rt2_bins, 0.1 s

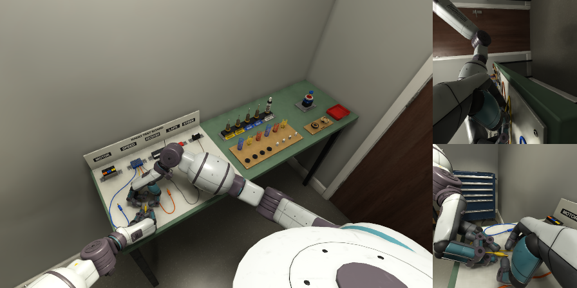R 696 96 832, -39 24 -89, 52 85 0, 10, tips 24 36 134, 26 79 135, 9 54 93. L 662 109 842, 80 -34 -50, 36 93 -6, 0, tips 20 -46 153, 26 -70 155, 9 -56 78. Base. Camera 180 145 1769, 52 -39 -76, -55 -83 5

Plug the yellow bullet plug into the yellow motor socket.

0 128 127 129 128 128 128 234 128 128 128 128 128 128 128 128 128 128 128 128 128 128 128 255 128 128 128 128 128 128 128 128 128 128 128 128
